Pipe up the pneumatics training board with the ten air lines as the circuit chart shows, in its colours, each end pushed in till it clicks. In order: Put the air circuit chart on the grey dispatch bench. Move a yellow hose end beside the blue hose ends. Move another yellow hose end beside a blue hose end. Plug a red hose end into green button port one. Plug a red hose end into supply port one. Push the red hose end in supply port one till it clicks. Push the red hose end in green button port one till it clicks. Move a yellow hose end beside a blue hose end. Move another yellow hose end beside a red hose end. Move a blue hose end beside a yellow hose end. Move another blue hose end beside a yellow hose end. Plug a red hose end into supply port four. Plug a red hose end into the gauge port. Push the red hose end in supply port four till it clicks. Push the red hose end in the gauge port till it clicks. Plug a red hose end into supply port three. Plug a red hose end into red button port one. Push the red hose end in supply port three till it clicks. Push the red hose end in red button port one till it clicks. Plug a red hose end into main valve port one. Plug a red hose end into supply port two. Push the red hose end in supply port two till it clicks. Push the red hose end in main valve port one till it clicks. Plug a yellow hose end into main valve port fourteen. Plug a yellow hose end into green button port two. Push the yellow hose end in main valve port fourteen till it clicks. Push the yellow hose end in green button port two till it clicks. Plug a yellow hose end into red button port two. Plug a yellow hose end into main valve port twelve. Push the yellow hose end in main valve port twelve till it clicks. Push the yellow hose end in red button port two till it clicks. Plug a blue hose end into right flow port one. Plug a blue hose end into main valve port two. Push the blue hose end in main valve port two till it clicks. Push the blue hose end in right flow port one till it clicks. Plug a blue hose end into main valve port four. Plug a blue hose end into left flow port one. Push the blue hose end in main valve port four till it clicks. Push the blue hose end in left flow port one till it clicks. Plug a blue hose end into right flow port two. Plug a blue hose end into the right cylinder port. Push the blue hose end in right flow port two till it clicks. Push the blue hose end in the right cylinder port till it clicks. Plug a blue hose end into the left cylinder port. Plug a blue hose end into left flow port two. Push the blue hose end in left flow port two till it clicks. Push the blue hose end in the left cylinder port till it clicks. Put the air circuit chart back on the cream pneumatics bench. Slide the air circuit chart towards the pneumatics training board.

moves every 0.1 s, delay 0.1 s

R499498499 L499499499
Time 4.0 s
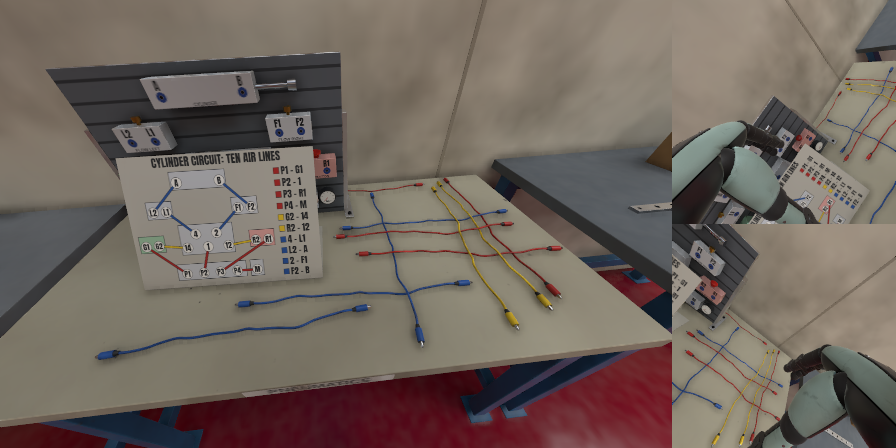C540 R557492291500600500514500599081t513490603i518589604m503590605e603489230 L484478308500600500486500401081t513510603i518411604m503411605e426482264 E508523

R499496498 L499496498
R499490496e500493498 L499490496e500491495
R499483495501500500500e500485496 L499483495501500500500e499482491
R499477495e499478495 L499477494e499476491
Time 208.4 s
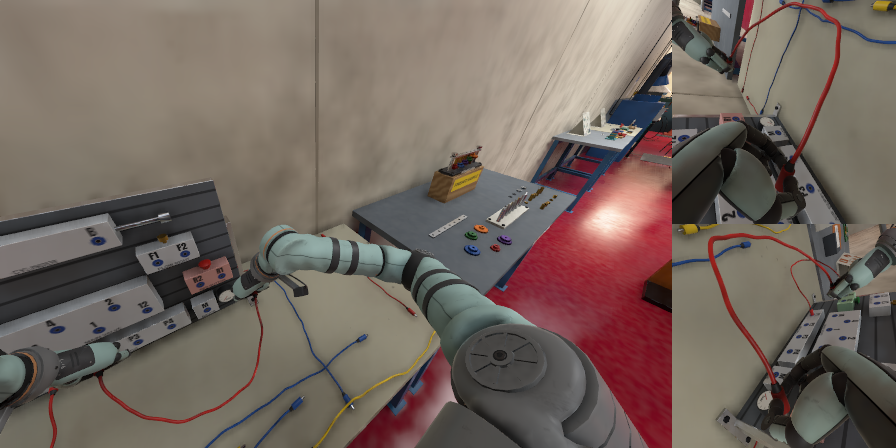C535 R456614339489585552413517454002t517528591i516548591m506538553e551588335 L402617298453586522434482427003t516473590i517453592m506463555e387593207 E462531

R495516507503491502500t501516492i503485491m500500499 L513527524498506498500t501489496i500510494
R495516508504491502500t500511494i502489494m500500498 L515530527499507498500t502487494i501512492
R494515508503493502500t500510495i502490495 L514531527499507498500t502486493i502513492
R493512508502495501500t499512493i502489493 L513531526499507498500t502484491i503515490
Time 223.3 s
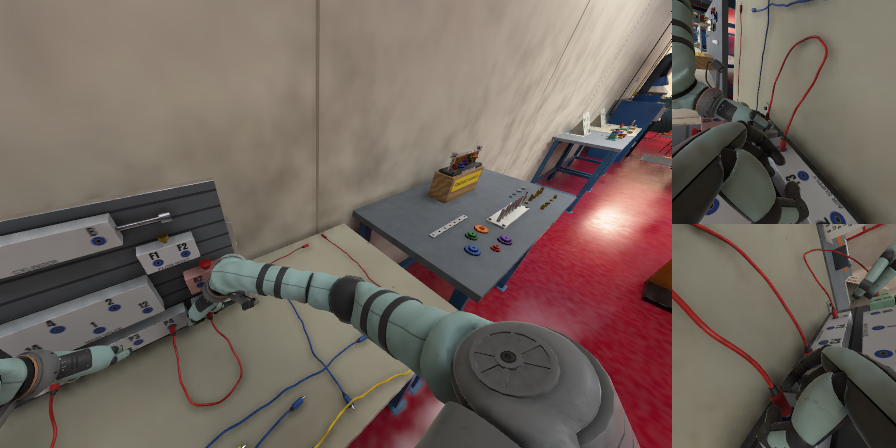C535 R421645342477588540421507439013t515521591i515556591m506537557e520600323 L389628305455581538421483441013t514478591i514443591m505463562e388596205 E462531

R506498495503501514500
Rm500499503
R501499498501500502500
hold
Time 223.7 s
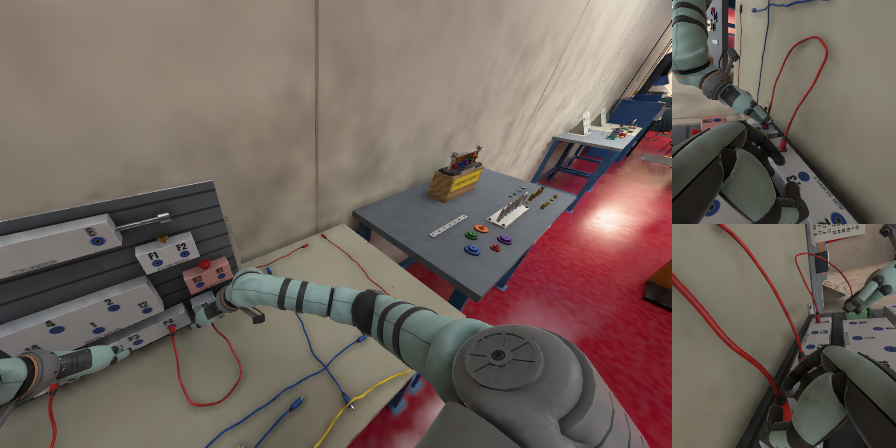C535 R422645341464582544420497440011t514523591i514556592m506537562e526605321 L389627305455581538421483441013t514478591i514443591m505463562e388596205 E462531

hold
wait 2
R502499499
hold
hold
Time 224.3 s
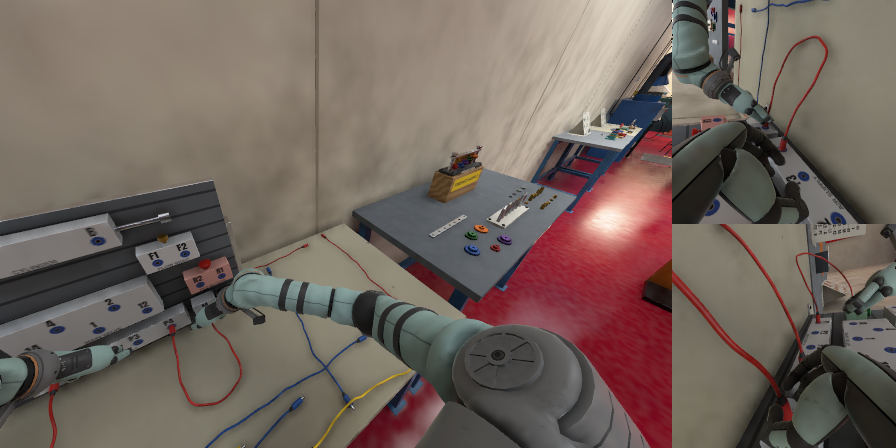C535 R422645340464582544420497440011t514523591i514556592m506536562e527605321 L389627305455581538421483441013t514478591i514443591m505463562e388596205 E462531

hold
Rt501505500i501495500
R502498498
R501498498t500504500i500495500
R500497499500499500500i501495500
R499497500t500501500i501495500
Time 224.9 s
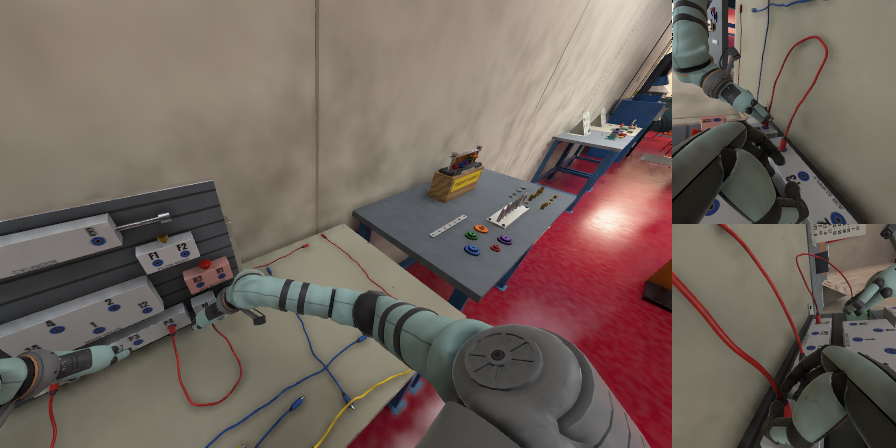C535 R422645340463582544420497440004t515527591i515551592m506536562e526605321 L389627305455581538421483441013t514478591i514443591m505463562e388596205 E462531

R499498501t500502500i501494500
Rt500503499i500495499
R500498501t500500499i500499499
R499498502t500503497i500497497m500500499
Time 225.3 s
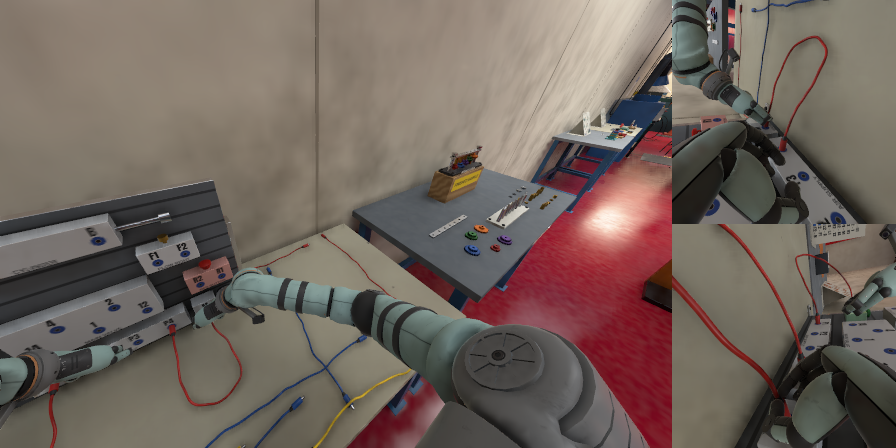C535 R422645340463582544421497439001t515528591i516546592m506536562e526605321 L389627305455581538421483441013t514478591i514443591m505463562e388596205 E462531

R498497502t500506496i501494496m500500497
R498497502t500507497
R498497502t500508497i501493497m500500497
Rm500500497
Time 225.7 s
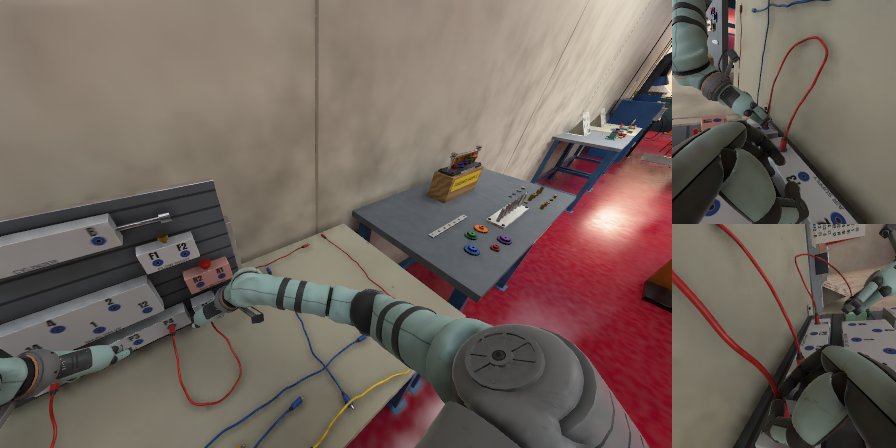C535 R421644341463582544421497439001t516527590i516546591m506536559e525604322 L389627305455581538421483441013t514478591i514443591m505463562e388596205 E462531

hold
hold
Rm500500497
R498499503
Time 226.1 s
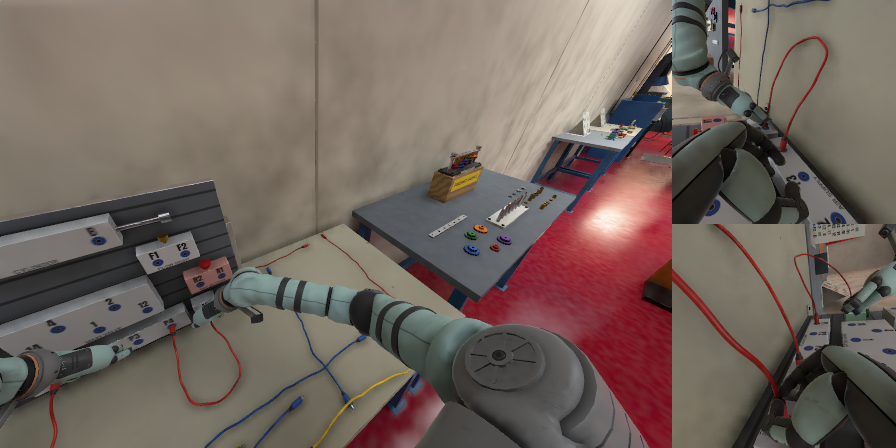C535 R421644341463582544421497439001t516527590i516545591m506536557e525604322 L389627305455581538421483441013t514478591i514443591m505463562e388596205 E462531

R497499505
R497498507
R497498509m500501499
R497500511 L500499501
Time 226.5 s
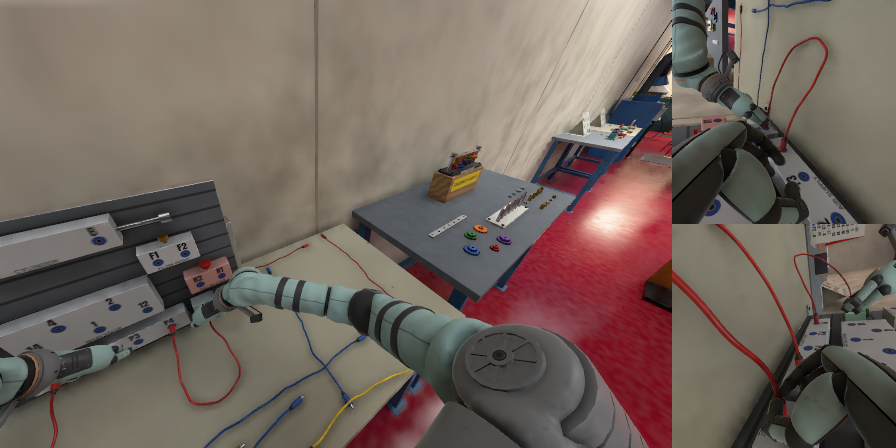C534 R420644342463582544421497439001t517527590i516545590m506536554e523604322 L389627306455581538421483441013t514478591i514443591m505463562e387596206 E462531

hold
R498498507
hold
hold
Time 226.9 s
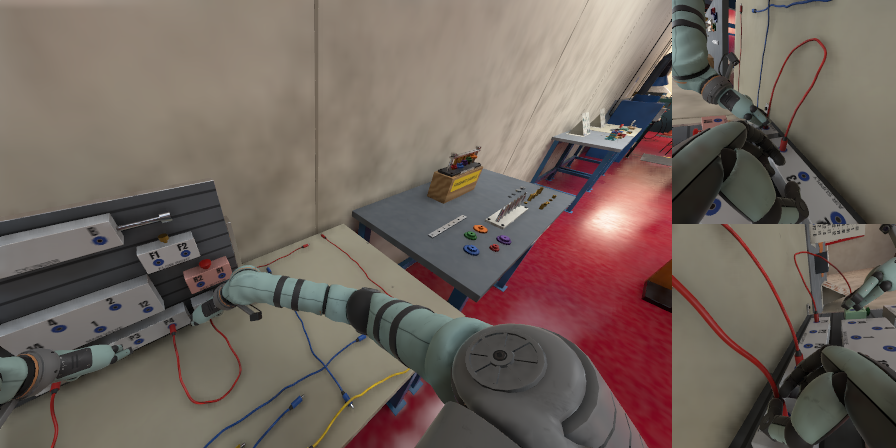C534 R419644342463582544421497439002t518527590i516545590m506537553e522604323 L388627306455581538421483441013t514478591i514443591m505463562e387596206 E462531

R499499505t499507498i501496499m500500499
R500499504t499502499i500498500m500500499
R500499502t500499500i500501500m500500501
R501499500t500498500m500500501
R501498499t500498500i500503500
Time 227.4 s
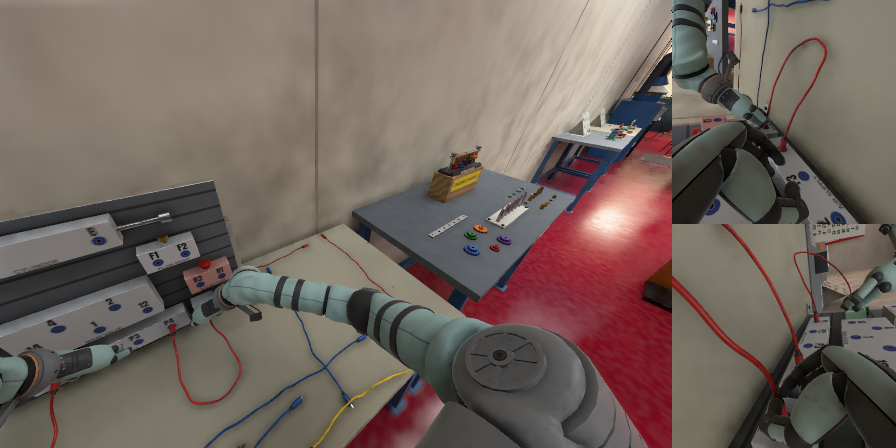C535 R419644342463582544420497439002t518526590i516544589m506537553e524604322 L389627305455581538421483441013t514478591i514443591m505463562e388596205 E462531

Rt499497500i499504501
R502497499t499494500i499509501m500500501
R503494498t498495500i499508501m500499504
R504489496t498499500i499506501m500499506
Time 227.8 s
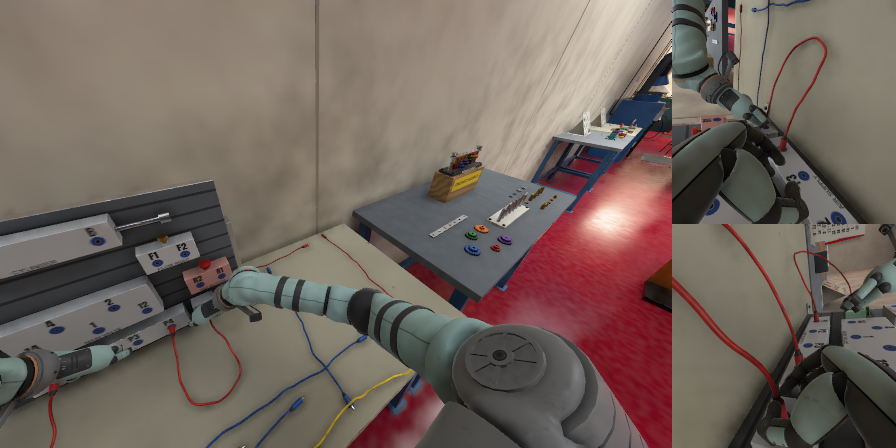C535 R420644341463582544420497439010t517522590i515551590m506537554e525604322 L389627305455581538421483441013t514478591i514443591m505463562e388596205 E462531

R505485494t498502500i499503501m500499506
R505485494m499500505
R504488496i500501501e502501500
hold
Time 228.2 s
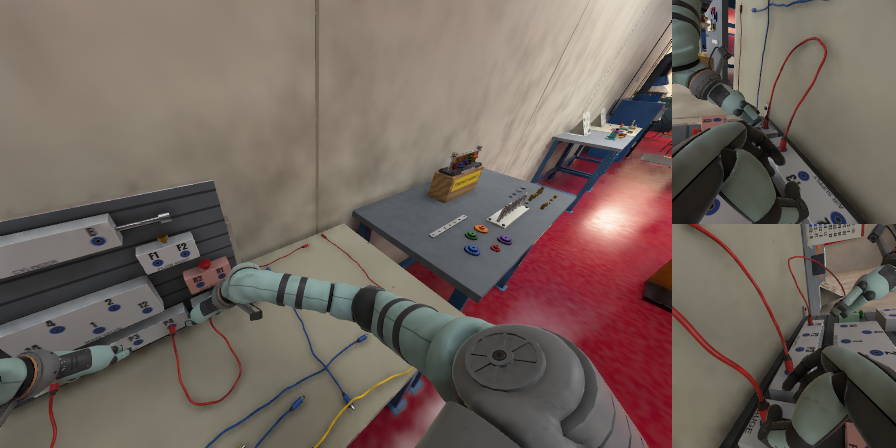C535 R422638339463582544420497440011t515522590i515555591m505536561e527603323 L389627305455581538421483441013t514478591i514443591m505463562e388596205 E462531

R501497499t499500500
hold
hold
R505496494500501500500t500499500i500501500 L504497497500498500500
R510492488500503500500 L507495493500496500500
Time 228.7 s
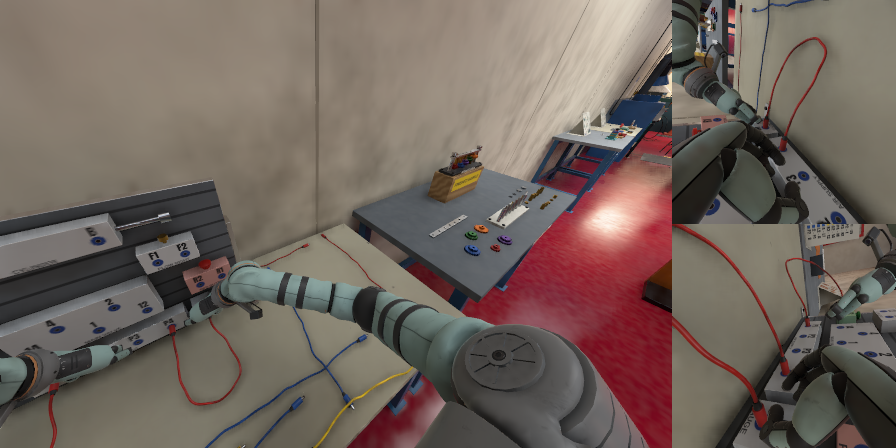C535 R422637338463582544420497440011t514523590i515556592m505536562e528604322 L389627305455581538421483441013t514478591i514443591m505463562e388596204 E462531

R517487482500504500500 L510492487501493499500e502505490
R524483479500505500500 L514489483502491498500
R531480487501505499500 L517487482502489498500
R536479498501504499500 L518486484502488498500
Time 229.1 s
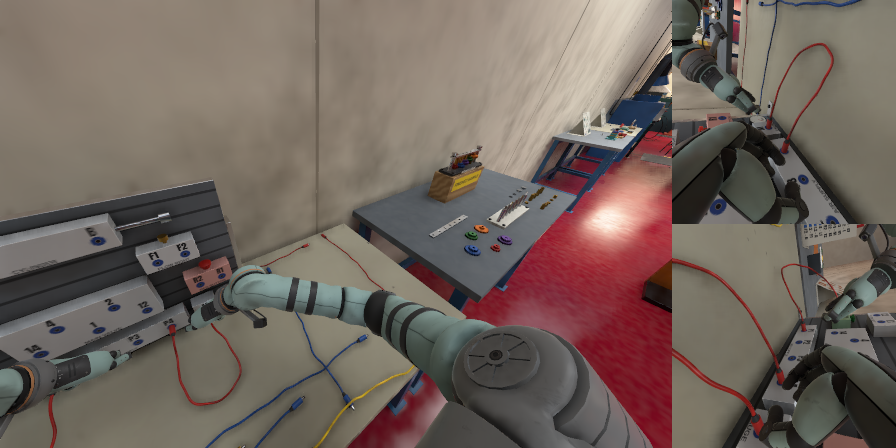C535 R430632331466582547417497445012t514522590i515557592m505536562e537607322 L394624299452581534428486432013t514478591i514443591m505463562e388598199 E462531

R540478510500503499500 L519486491502488498500
R542478520499502499500 L520485499502488498500
R542478525499502500500e538484511 L520483508503488499500
R543478526500502500500e538482509 L521482513503489499500
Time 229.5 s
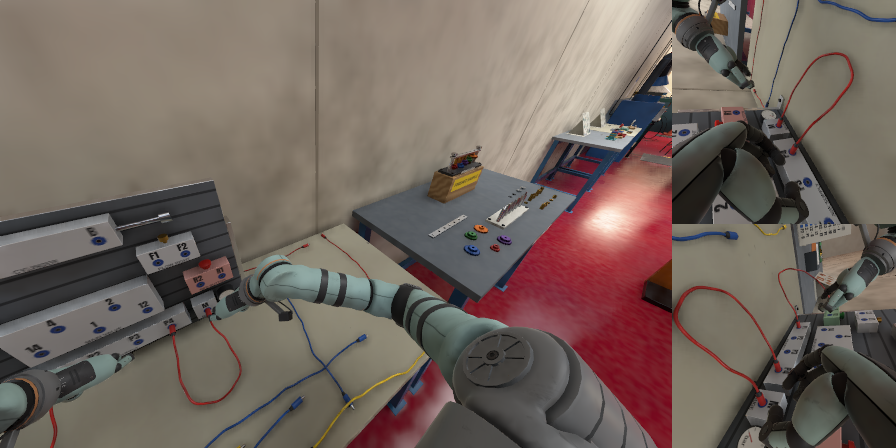C535 R445624335469582548414498448012t514522590i515557592m505536562e548603327 L401619296449582528440490421013t514478591i514443591m505463562e389599199 E462531

R543477526501502499500e538479508 L521481514502489499500
R542477525500502499500e537476506 L521482514502489499500
R542477525500502499500e537475503 L521482515503489499500
R542477525 L521482515503489499500
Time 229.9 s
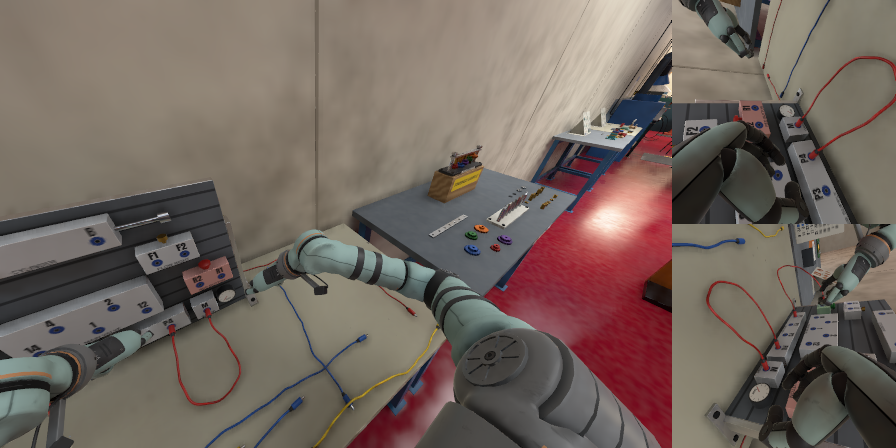C535 R464614346471582549413498451012t514522590i515557592m505536562e566594329 L409611302446581522455494411013t514478591i514443591m505463562e392601211 E462531

R539478523500502500500 L519483513503490499500
R535481520 L517484511502491499500
R525485514500501499500 L512488508502493499500
R515490509 L507492505501496500500
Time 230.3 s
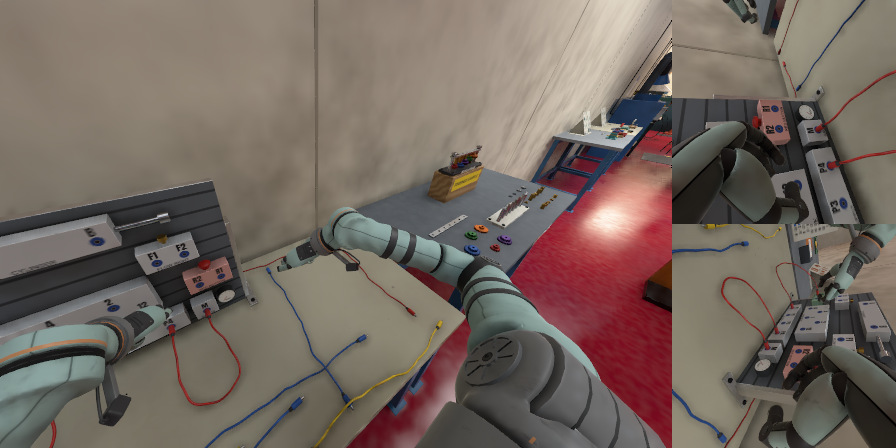C535 R480606356472582550412499453012t514522590i515557592m505536562e580584328 L417605308445582517469498405013t514478591i514443591m505463562e398601225 E462531

R507494504 L503496501
hold
hold
hold
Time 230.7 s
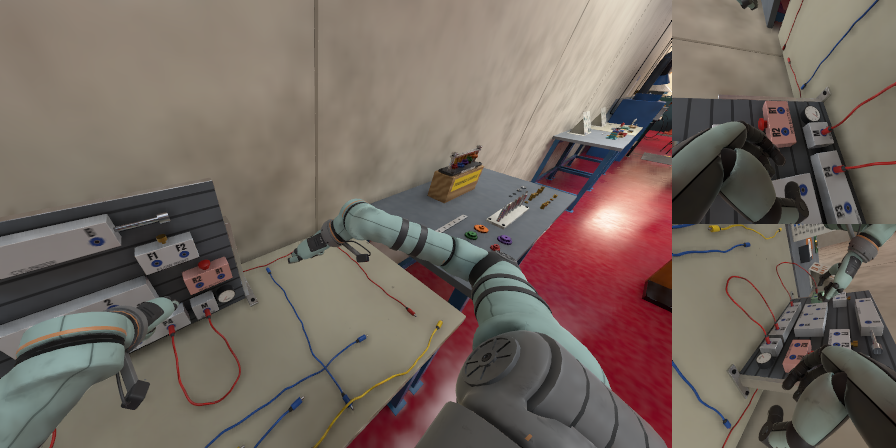C535 R485603359473582550411499454012t514522590i515557592m505536562e584580327 L419603309444582515472499404013t514478591i514443591m505463562e400600228 E462531

hold
hold
R499499498 L499498498
hold
L499499498
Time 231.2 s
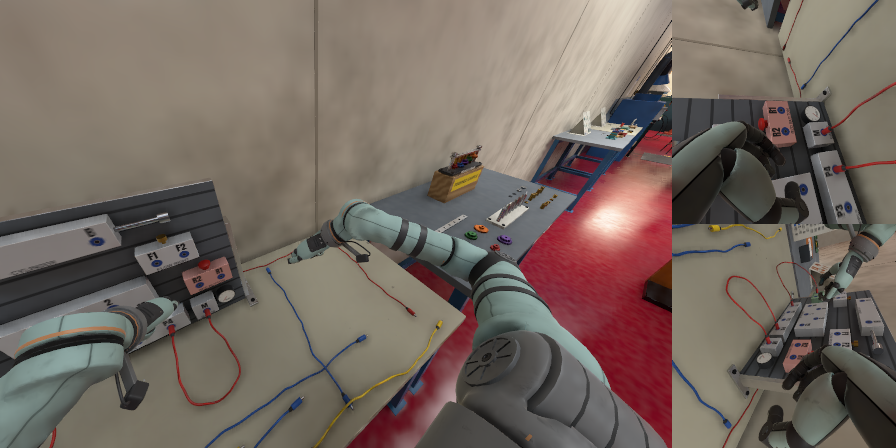C535 R485604359473582550411499454012t514522590i515557592m505536562e583580328 L419603309444582515472499404013t514478591i514443591m505463562e399600228 E462531

hold
hold
R500500499 L500501499
R500507499e501501503 L500507499500500499500e500511501
R499516499e503502506 L500516499e499521503
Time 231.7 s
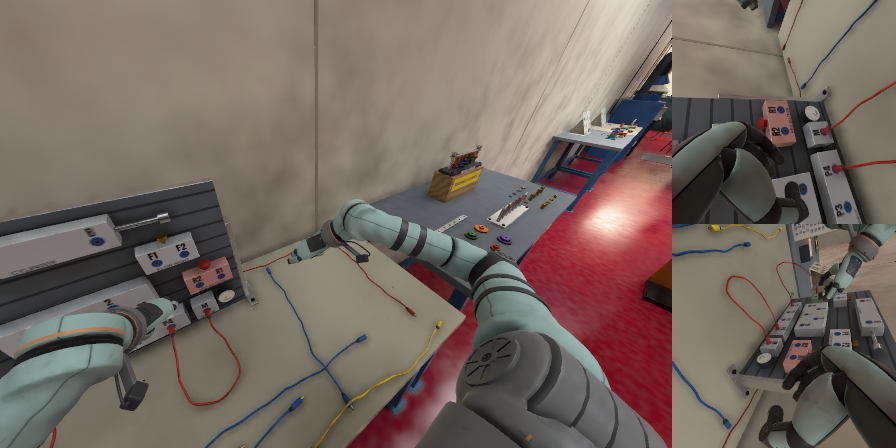C535 R485604359473582550411499454012t514522590i515557592m505536562e583581328 L419603309444582515472499404013t514478591i514443591m505463562e399601228 E462531

R499522499e503507506 L499523499e498527504
R499525500e503510505 L498526499e498528502
R500524499e502511505 L499524499e498526503
R500519498500500500500e501511505 L500519498e498524505
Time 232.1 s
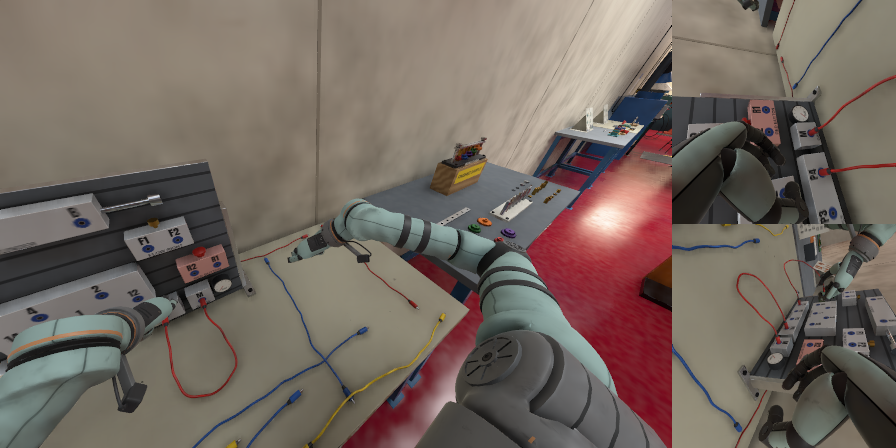C536 R487605356473582550411499454012t514522590i515557592m505536562e588574326 L422605306445582515472499404013t514478591i514443591m505463562e402604225 E462531

R501516497e501511505 L501517498e498524506
R501517498e501510505 L501517498e498524507
R500516499e501508505 L500516498e498524508
R500510498e501504505 L500510499e498523511
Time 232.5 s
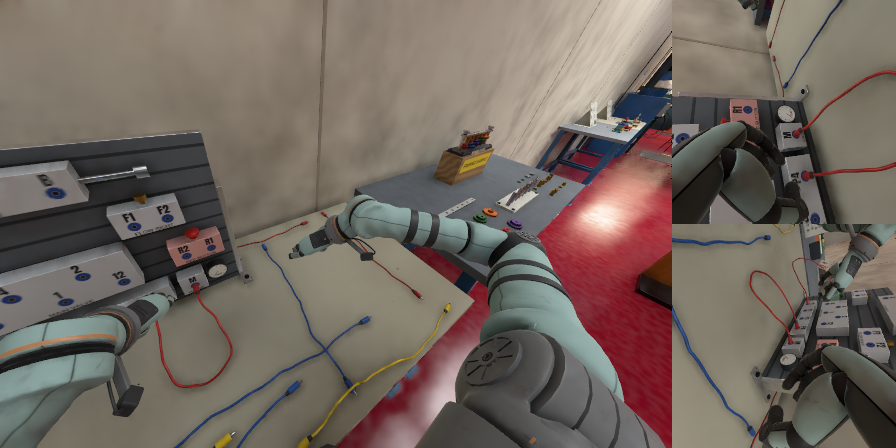C538 R491603351474582550411500454012t514522590i515557592m505536562e593567323 L426603301445582516472499404013t514478591i514443591m505463562e404604223 E462531

R500501498e501499503 L500502498e499512509
Re501498501 L500497498
hold
hold
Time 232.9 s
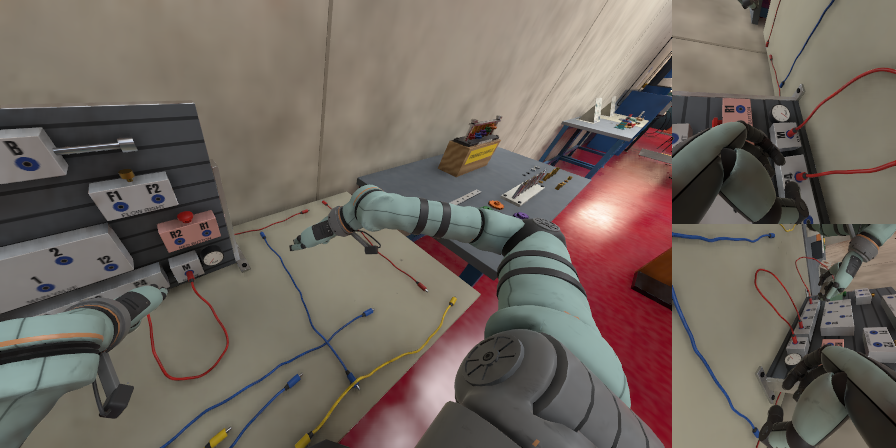C539 R493599348474582550411499454012t514522590i515557592m505536562e596560321 L428599299445582516472499404013t514478591i514443591m505463562e406602223 E462531

hold
hold
B502496496
B504487489
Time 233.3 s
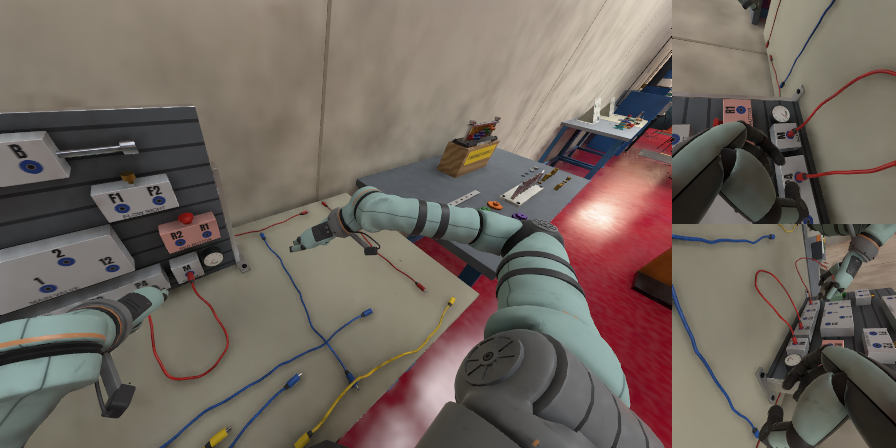C539 R493600349474582550411499454012t514522590i515557592m505536562e595561322 L427599299445582516472499404013t514478591i514443591m505463562e405602224 E462531

B506477480
R504501502500500501500 L504499502500500501500 B509468471
B512459464
B513452458
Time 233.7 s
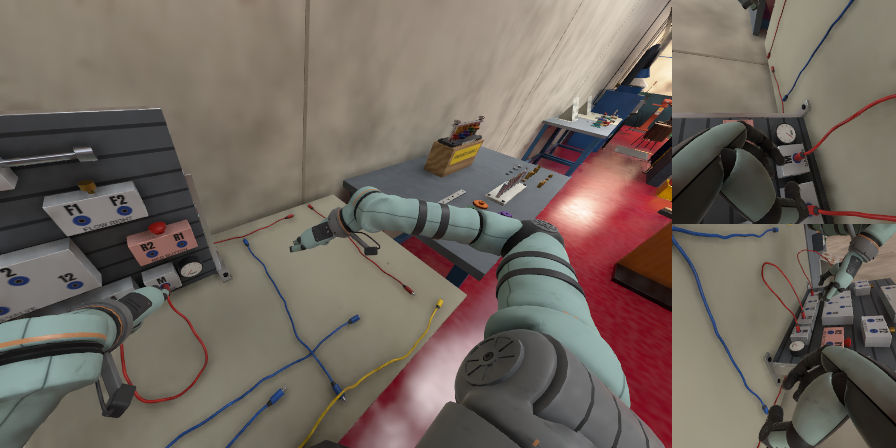C539 R494599349474582551411500454012t514522590i515557592m505536562e596561323 L428599300445582516472500404013t514478591i514443591m505463562e406602225 E462531

B515446452
L502498499 B516441447
B516437445
B516435443
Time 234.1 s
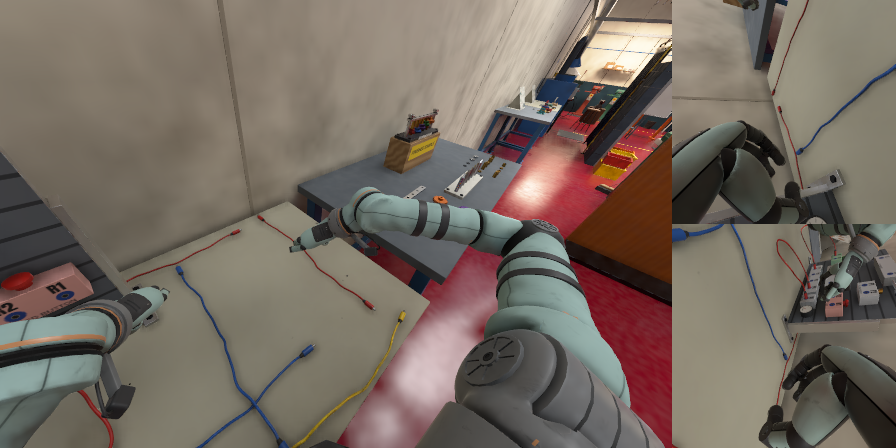C539 R493600349474582551411499454012t514522590i515557592m505536562e601561323 L428599299445582516472500404013t514478591i514443591m505463562e409602229 E462531

B517435443
B516437445
B515440447
B514445451
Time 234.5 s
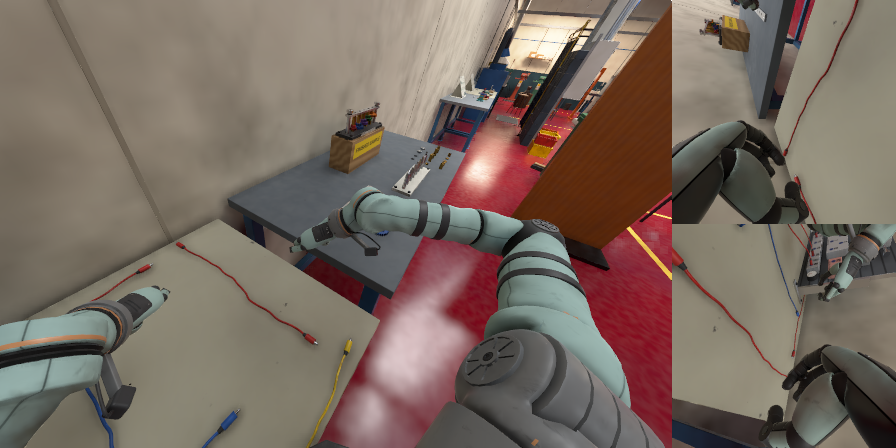C539 R493600348473582550411499454012t514522590i515557592m505536562e599561321 L428599299445582516472499404013t514478591i514443591m505463562e407602227 E462531

B514451456
B512459464
B509467471
B507476479
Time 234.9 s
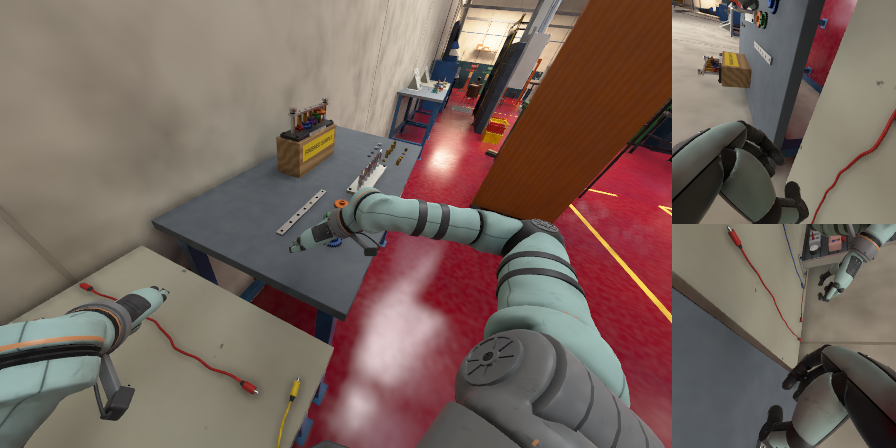C539 R493600348473582550411499454012t514522590i515557592m505536562e594561320 L427599298445582516472499404013t514478591i514443591m505463562e404602222 E462531

B504486487
hold
hold
hold
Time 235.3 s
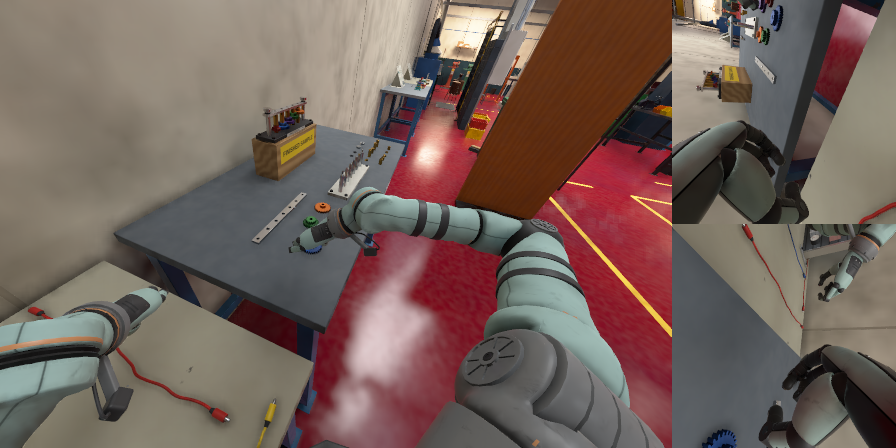C539 R493600348473582550411499454012t514522590i515557592m505536562e594561320 L427599298445582516472499404013t514478591i514443591m505463562e404602222 E462531

hold
hold
hold
hold
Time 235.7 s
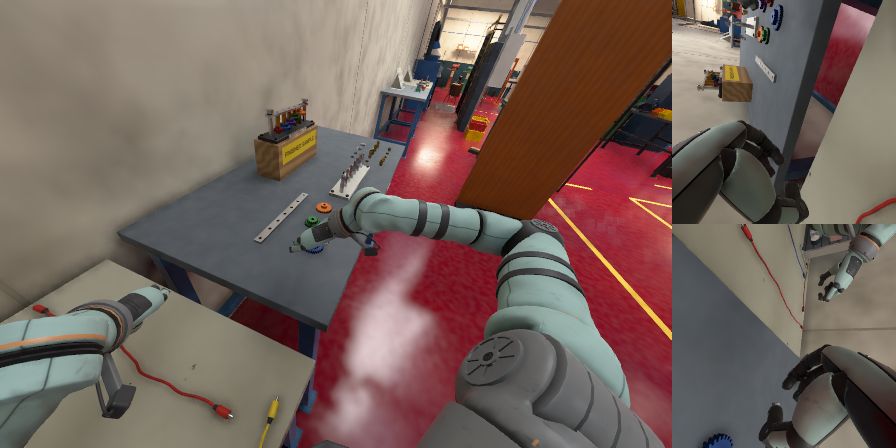C539 R493600349473582551411499454012t514522590i515557592m505536562e595561321 L427599299445582516472499404013t514478591i514443591m505463562e405602223 E462531

hold
hold
hold
L494500501
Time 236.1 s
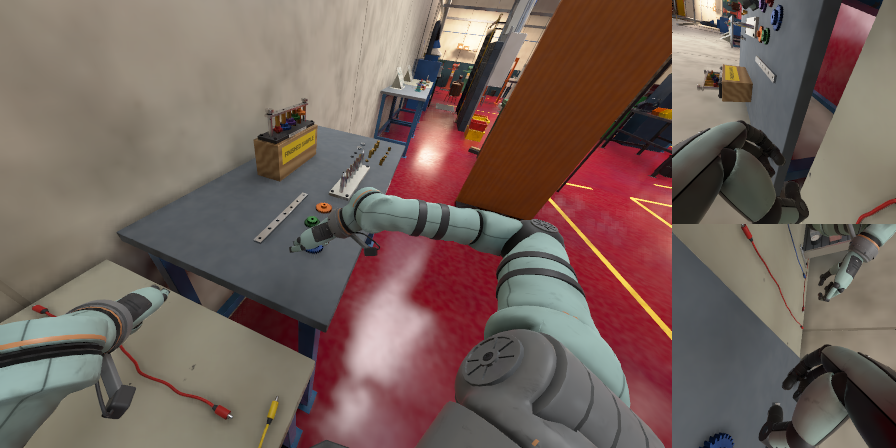C539 R493600349473582551411499454012t514522590i515557592m505536562e595561322 L427599299445582516472500404013t514478591i514443591m505463562e405602223 E462531

L485502503
L474505504
L464508506
L456509509
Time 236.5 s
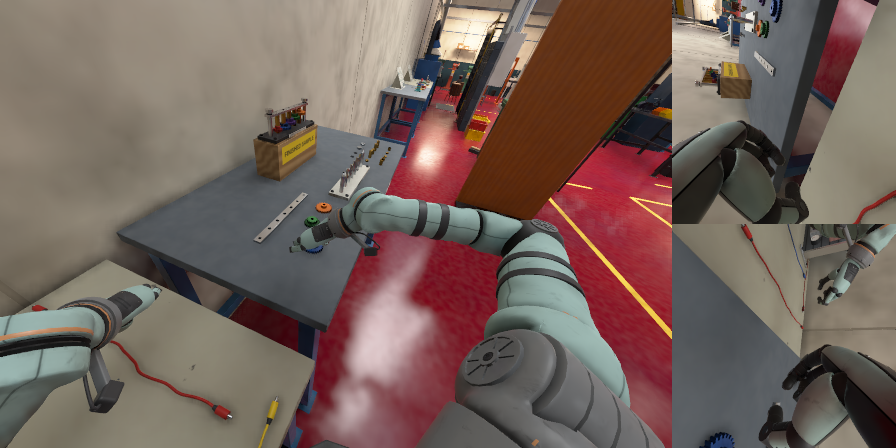C539 R493600349473582551411499454012t514522590i515557592m505536562e595561321 L421601301445582516472499404013t514478591i514443591m505463562e402601220 E462531

L452510510
L451511510
L451511510
L451511511501501500500
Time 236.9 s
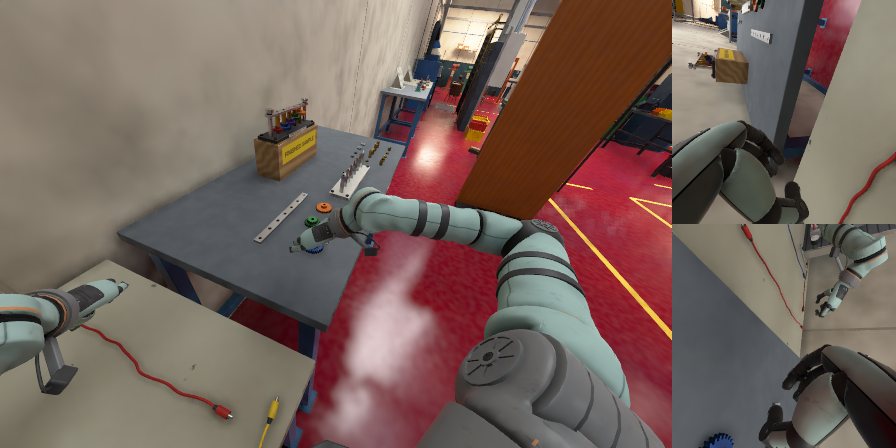C539 R493600349473582551411499454012t514522590i515557592m505536562e595561321 L398607306445582515472499404013t514478591i514443591m505463562e395597213 E462531

L451510511
L451511510
L451512510
L452514510
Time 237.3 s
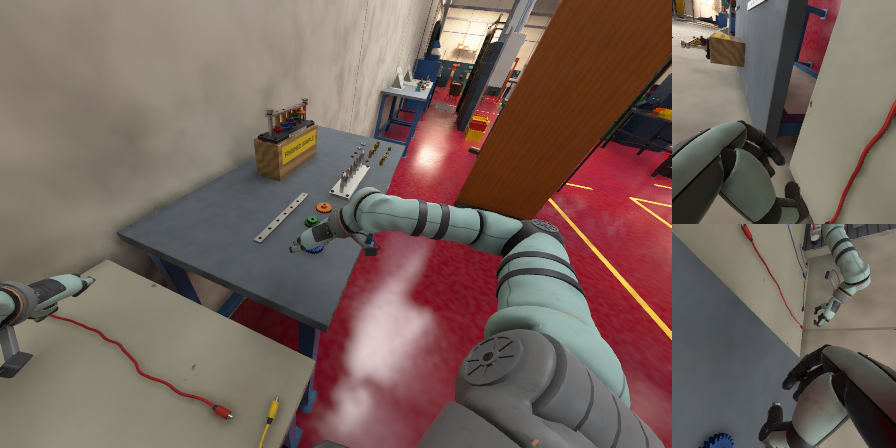C539 R493600349473582551411499454012t514522590i515557592m505536562e595561321 L376612312445582516471499404013t514478591i514443591m505463562e393592213 E462531

L455517510
L459519509
L465518508
L475513505
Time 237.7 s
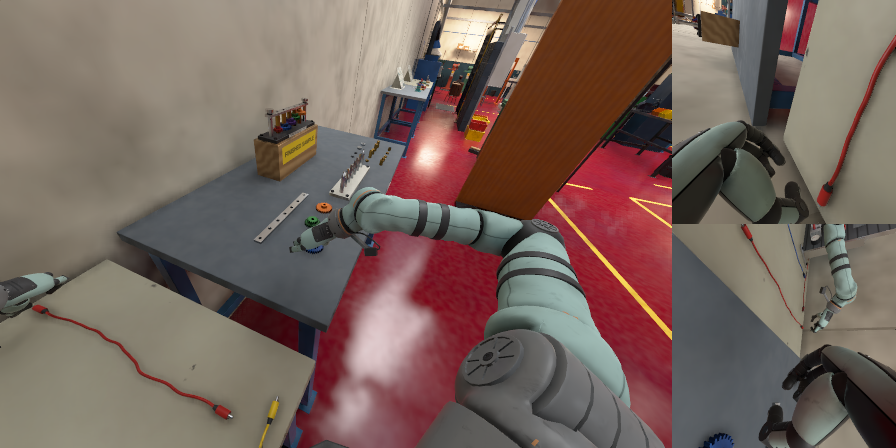C539 R493600349473582551411499454012t514522590i515557592m505536562e596561321 L357620316445582516471500404013t514478591i514443591m505463562e393589219 E462531

L485508503
L493503501
hold
hold
